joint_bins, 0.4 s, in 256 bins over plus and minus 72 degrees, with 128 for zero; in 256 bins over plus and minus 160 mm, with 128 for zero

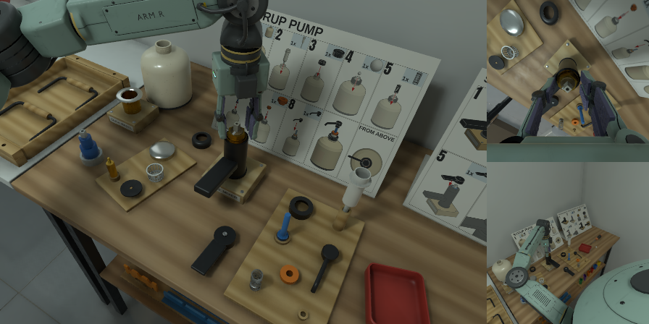R joints -28 104 79 80 -102 -103 72, 781 -129 154, 0 0 -100, 81 -59 0, 43. Torso joints 621. Camera 384 -428 589, 56 39 -73, 62 -78 5

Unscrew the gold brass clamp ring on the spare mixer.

128 128 128 128 128 128 216 92 128
